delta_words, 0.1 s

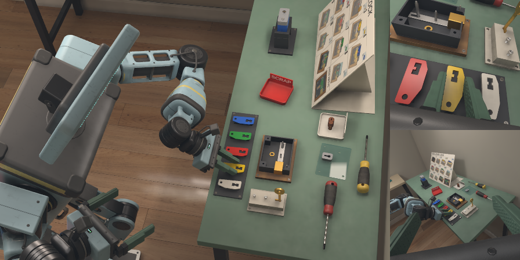R -235 1100 596, 70 29 65, 68 1 -74, 110. L -22 1489 943, 75 64 -17, -22 0 -97, 27. Base. Camera 2355, -7 81 59, 100 9 0

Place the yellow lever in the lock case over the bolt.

L up 3 tipaway 0 close 27
